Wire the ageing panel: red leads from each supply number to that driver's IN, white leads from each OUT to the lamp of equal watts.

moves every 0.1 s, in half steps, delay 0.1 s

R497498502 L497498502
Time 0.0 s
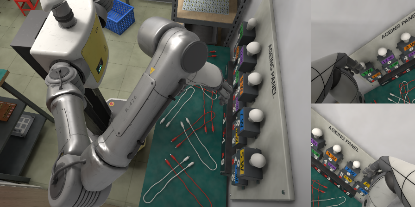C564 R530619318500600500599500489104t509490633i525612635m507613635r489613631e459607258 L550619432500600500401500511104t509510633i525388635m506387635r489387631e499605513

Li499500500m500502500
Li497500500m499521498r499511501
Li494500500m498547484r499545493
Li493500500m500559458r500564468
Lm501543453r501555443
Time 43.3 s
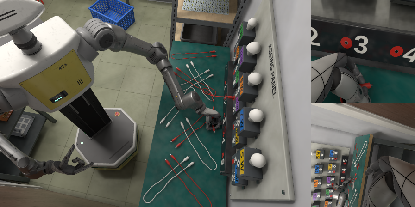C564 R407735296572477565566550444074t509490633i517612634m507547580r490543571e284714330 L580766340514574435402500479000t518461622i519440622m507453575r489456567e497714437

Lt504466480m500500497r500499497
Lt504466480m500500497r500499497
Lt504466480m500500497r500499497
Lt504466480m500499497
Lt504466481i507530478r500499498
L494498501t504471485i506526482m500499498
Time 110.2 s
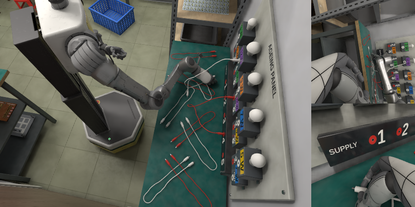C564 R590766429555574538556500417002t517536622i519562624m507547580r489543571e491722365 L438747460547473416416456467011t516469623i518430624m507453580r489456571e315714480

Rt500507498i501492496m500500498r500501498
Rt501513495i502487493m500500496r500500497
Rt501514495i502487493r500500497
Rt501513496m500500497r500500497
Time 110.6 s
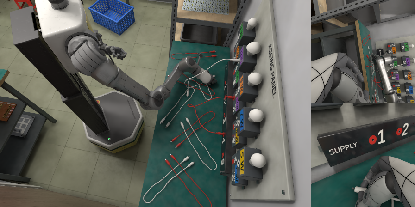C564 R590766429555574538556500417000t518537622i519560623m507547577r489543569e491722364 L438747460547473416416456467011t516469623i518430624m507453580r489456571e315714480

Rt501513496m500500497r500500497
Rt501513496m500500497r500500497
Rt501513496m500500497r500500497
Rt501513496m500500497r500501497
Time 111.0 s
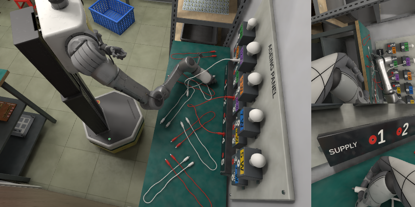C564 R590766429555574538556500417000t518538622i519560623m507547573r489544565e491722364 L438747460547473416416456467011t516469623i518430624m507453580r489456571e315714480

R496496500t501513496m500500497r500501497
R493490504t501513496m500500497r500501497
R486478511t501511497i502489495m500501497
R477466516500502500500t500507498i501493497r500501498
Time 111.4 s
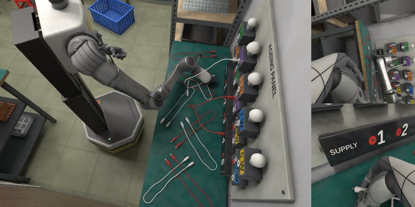C564 R589765430555574538556500417000t518538622i519561623m507547570r489545562e491722365 L438747460547473416416456467011t516469623i518430624m507453580r489456571e315714480

R464460522500504500500t500505498i501494497
R454456528501506502500t500506498i501493497m500501499r500502499
R446454531503506501500t501508497i502492496
R441454530503508501500t501509497i502491495e487510520
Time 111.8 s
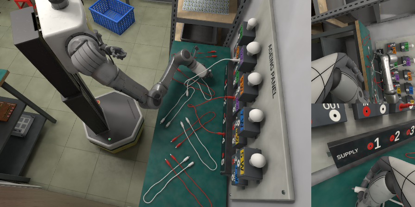C564 R579755436556574537553501415002t517537622i519561624m507549568r489547560e488725367 L438747460547473416416456467011t516469623i518430624m507453580r489456571e315714480

R438456529503510501500t501511497i502490495e487508525
R439456531503510501500t501512496i502488494e485510528
R435458521503508501500t501513495i502487493e480512524
R433462509503508501500t501513495
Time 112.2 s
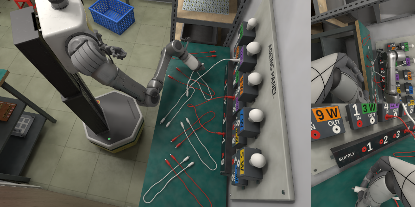C564 R566745441558574534547504412001t518538622i519561624m507549568r489547560e484727372 L438747460547473416416456467011t516469623i518430624m507453580r489456571e315714480

R430466494503510501500t501512495e454526517
R427472481501510502500t501512496e445530513
R428474474501508502500
R427474472503508501500
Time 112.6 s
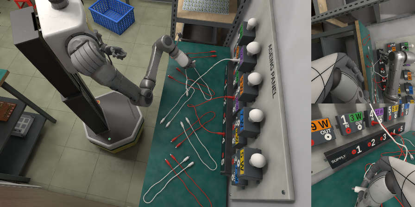C564 R552739439560574532542505409001t518538622i519561624m507549568r489547560e477731374 L438747460547473416416456467011t516469623i518430624m507453580r489456571e315714480

R427474472503510501500
R428476471503510501500e464516494
R429478469503510501500e449518501
R431478465501510502500e426524513
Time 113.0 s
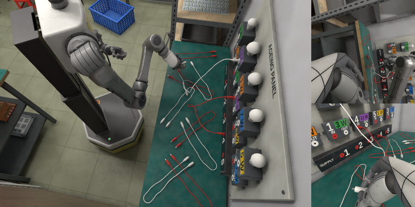C564 R535733432561573530536508407001t518538622i519561624m507549568r489547560e464737372 L438747460547473416416456467011t516469623i518430624m507453580r489456571e315714480

R443482453503508501500e425522500
R453490440502508499500e437516478
R461494430502510499500e443512469
R464494426503510501500e443510469
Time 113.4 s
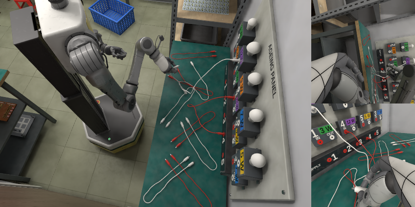C564 R525731422563573528531510405001t518538622i519561624m507549568r489547560e452740371 L438747460547473416416456467011t516469623i518430624m507453580r489456571e315714480

R465494425501510502500e446506470
R466494427501510502500e449504468
R466496427501510502500e445502468
R468496426501510502500e431500477
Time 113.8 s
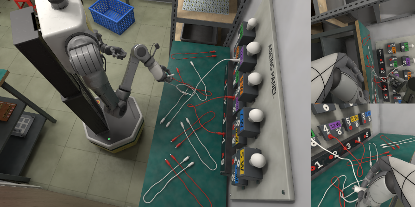C564 R517730404564573525523512404001t518538622i519561624m507549568r489547560e437742362 L438747460547473416416456467011t516469623i518430624m507453580r489456571e315714480

R470494425503510501500e435498474
R473494425503510501500t501511496i502489494e452496464
R482490424503510501500t501510497i502490495e469494458
R495488423503510501500t501508497i502491495e485492460
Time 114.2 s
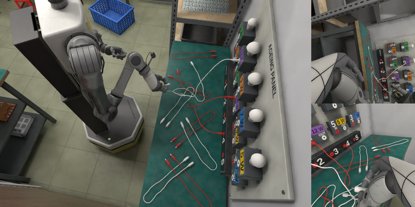C564 R512728389565573522517514403001t518538622i519561624m507549568r489547560e427741357 L438747460547473416416457467011t516469623i518430624m507453580r489456571e315714480

R508486425501510502500t500505499i501494497e497492464
R515484425500510500500e504494472
R519484427497512499500t501507498i501493496e498498497
R522488430496514500500t501509497i502491496e503502505
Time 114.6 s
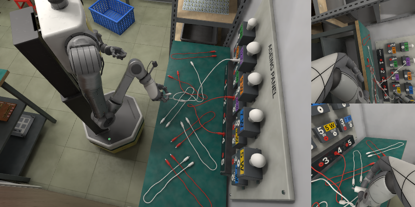C564 R514725370566573518509516402002t517537622i519561624m507549568r489547560e425740349 L438747460547473416416456467011t516469623i518430624m507453580r489456571e315714480

R529486433498514501500t501510496i502490495e521500496
R537482437501512502500t501511496i502489494e540498489
R554476455506510501500t501512496i502488494e566502508
R570472473509510499500t501513496i502487493e589504530
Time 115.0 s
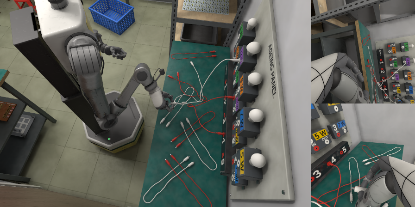C564 R523721357566574514501517402001t518538622i519561624m507549568r489547560e433740348 L438747460547473416416457467011t516469623i518430624m507453580r489456571e315714480

R590474489507512500500t501513496e606500550
R603478500506514501500t501512496e614492563
R607480502504514502500e610484557
R603482500503514501500e603476537
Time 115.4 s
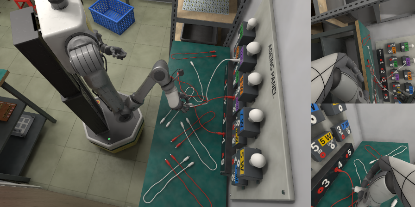C564 R544716356566574511491523403001t518538622i519560624m507549568r489547560e457738359 L438747460547473416416456467011t516469623i518430624m507453580r489456571e315714480

R598488496502512499500e588474521
R594494489502510499500e574474525
R590500486503508501500
R589502488502508499500e561474530
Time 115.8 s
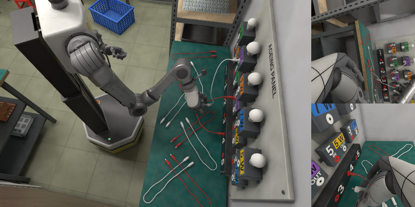C564 R565716353566574508484525404001t518538622i519560624m507549568r489547560e474732364 L438747460547473416416456467011t516469623i518430624m507453580r489456571e315714480

R583502486502508499500e555474536
R577502488502506499500
R559500492500504500500
R536500494499504498500
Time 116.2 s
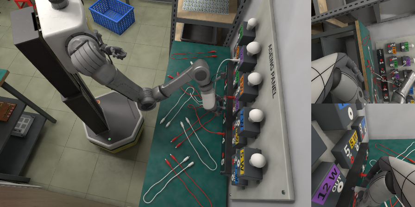C564 R580716350566575506479526406001t518538622i519560624m507549568r489547560e483728369 L438747460547473416416456467011t516469623i518430624m507453580r489456571e315714480

R515498498
Rt501510497i502489495
Rt501507498i502493497
Rt501505498i501494497
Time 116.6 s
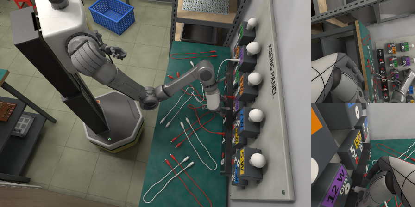C564 R583716350567574504478526406001t518538622i519561624m507549568r489547560e486726369 L438747460547473416416456467011t516469623i518430624m507453580r489456571e315714480

hold
hold
hold
hold
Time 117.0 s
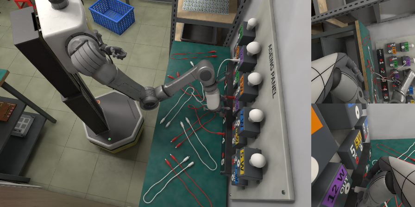C564 R584717350567574504478525406002t517537622i519561624m507549568r489547560e486726369 L438747460547473416416456467011t516469623i518430624m507453580r489456571e315714480

hold
hold
hold
hold
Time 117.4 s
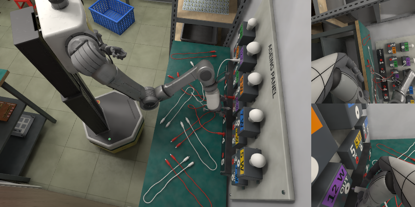C564 R584717350567574504478525406002t517537622i519561624m507549568r489547560e486726369 L438747460547473416416456467011t516469623i518430624m507453580r489456571e315714480

hold
hold
hold
hold
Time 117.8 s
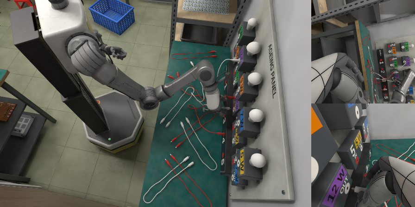C564 R584717350567574504478525406002t517537622i519561624m507549568r489547560e486726369 L438747460547473416416456467011t516469623i518430624m507453580r489456571e315714480

hold
hold
R502498499501500502500
R506498499501500506500
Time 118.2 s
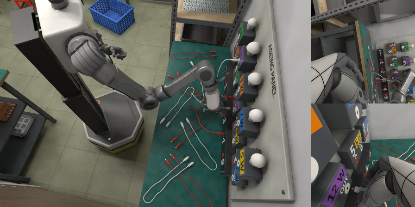C564 R584717350567574505478526406002t517537622i519561624m507549568r489547560e487725369 L438747460547473416416456467011t516469623i518430624m507453580r489456571e315714480

R508498497501498506500
R509498499501498506500
R508498497
R506498499
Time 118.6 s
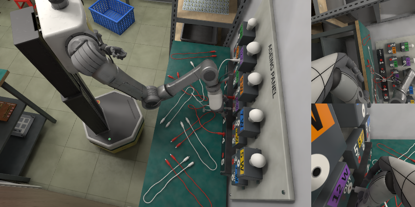C564 R586717350563577506478526406002t517537622i519561624m507549568r489547560e489724369 L438747460547473416416456467011t516469623i518430624m507453580r489456571e315714480

R506498499
R506496499
hold
hold
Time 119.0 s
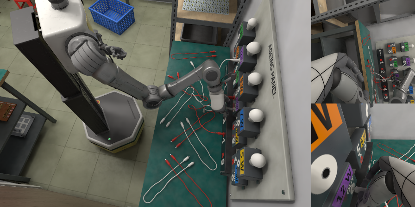C564 R587717349563577506478525406002t517537622i519561624m507549568r489547560e491723369 L438747460547473416416456467011t516469623i518430624m507453580r489456571e315714480

Rt501507498i501493496
Rt501509498i501491496
Rt502513496i503488493m500500501r500499501
Rt503522491i505479487m499499502r500499502
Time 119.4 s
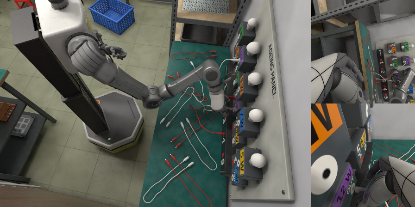C564 R587717349563577506478525406001t518538622i519561624m507549568r489547560e491723369 L438747460547473416416456467011t516469623i518430624m507453580r489456571e315714480

Rt504533483i507470477
Rt505535481i507468474r499500500
R502498499t505535481m500501499
R505498497t505535481
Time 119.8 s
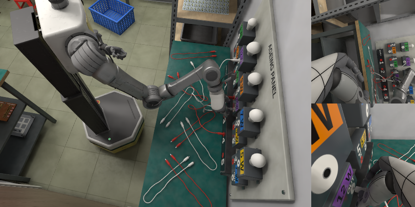C564 R587717349563577506478525406000t518539622i519560623m507548569r489546561e491723369 L438747460547473416416456467011t516469623i518430624m507453580r489456571e315714480

R510498496t505534481
R514498496t505534480
R516498495t505534480r501501499
R516500495t505534481
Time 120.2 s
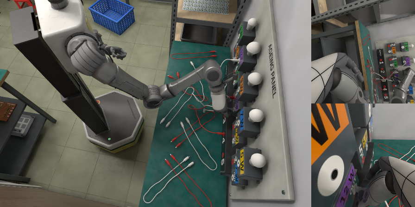C564 R589717349563577506478525406000t518539622i519560623m507549568r488546561e492722369 L438747460547473416416456467011t516469623i518430624m507453580r489456571e315714480

R514500496t505534481
Rt505534480i508468475
Rt505534480
Rt505534480
Rt505534480
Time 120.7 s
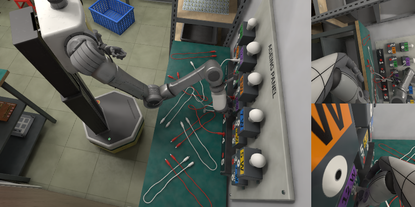C564 R589717349563577506478525406000t518539622i519560623m507549568r489547560e492721369 L438747460547473416416457467011t516469623i518430624m507453580r489456571e315714480

Rt503527487i506474483
Rt501510497i502490496
R511500495t500499500i500499500
R508500497i500501500
R500502500t500499500
R492502503t500499500i500502500
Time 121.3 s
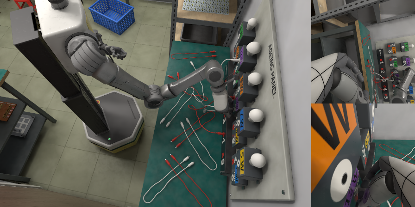C564 R591716348563577506478525406002t517537622i519561623m507549568r489547560e493721369 L438747460547473416416456467011t516469623i518430624m507453580r489456571e315714480

R485498502t500497500i500503500
R475490501t499494500i499508500m500499503r500498503
R466482502t499494500i499508500m500499506r500497507
R449476505t500497500i499505500m500500506r500497507e482512520
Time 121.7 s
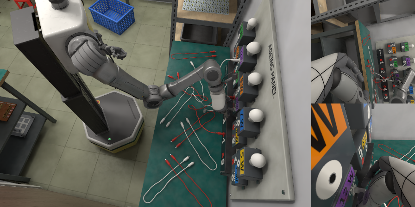C564 R586715349563577506478526406010t517532622i518568623m507548571r489545563e491723370 L438747460547473416416456467011t516469623i518430624m507453580r489456571e315714480

R434474508m500500507r500498507e476518529
R419476513m500499506r500499505
R409478516
R405480517m500500502e457522533
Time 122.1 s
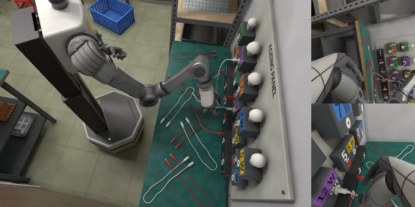C564 R570710352564577506478526406011t517531622i518570623m507547579r489543570e483728375 L438747460547473416416456467011t516469623i518430624m507453580r489456571e315714480

R405482517m500500501e456516562
R410482518m500500501e457510576
R416486517e463506570
R439490512e471504548
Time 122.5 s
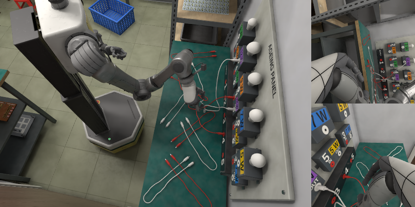C564 R552706355564577506478526406011t517531622i518570623m507547580r489543571e476730385 L438747460547473416416456467011t516469623i518430624m507453580r489456571e315714480

R461496505e482500528
R482498502e492500514
hold
hold
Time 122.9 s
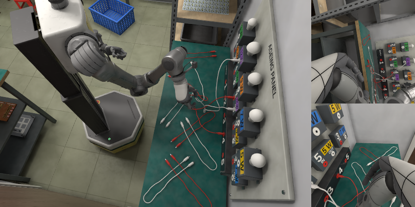C564 R545706356563577506478526406011t517531622i518570623m507547580r489543571e471731392 L438747460547473416416456467011t516469623i518430624m507453580r489456571e315714480

hold
R499498494496494498500
R500498493493488497500e488512470
R497500499493480500500
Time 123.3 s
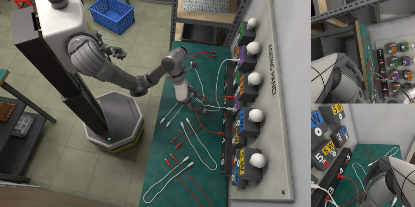C564 R546706356564577506481524405011t517531622i518570623m507547580r489543571e471731392 L438747460547473416416456467011t516469623i518430624m507453580r489456571e315714480

R494504509492470503500
R493504511493466504500
R495500510493464504500
R495500508492464503500
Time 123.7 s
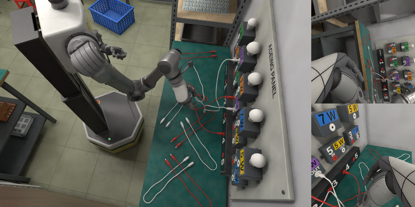C564 R545706358559579517505517402011t517531622i518570623m507547580r489543571e466734385 L438747460547473416416456467011t516469623i518430624m507453580r489456571e315714480

R497502507491464501500e481512465
R497502507491464501500e481512451
R496500505491462501500
R496500505491462501500e484508456
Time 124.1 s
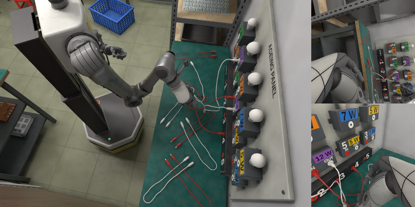C564 R544707360551582527532511406011t517531622i518570623m507547580r489543571e463737376 L438747460547473416416456467011t516469623i518430624m507453580r489456571e315714480

R495500508491464501500
R495500508491464501500
R498502508491464501500
R497502507490464499500
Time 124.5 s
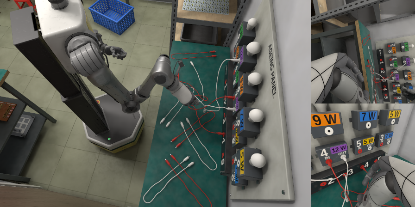C564 R543708363542584534557504418011t517531622i518570623m507547580r489543571e460738368 L438747460547473416416456467011t516469623i518430624m507453580r489456571e315714480

R497500507490464499500e489500436
R499498506491464501500e492494415
R499500506489462502500
R500502507489462502500
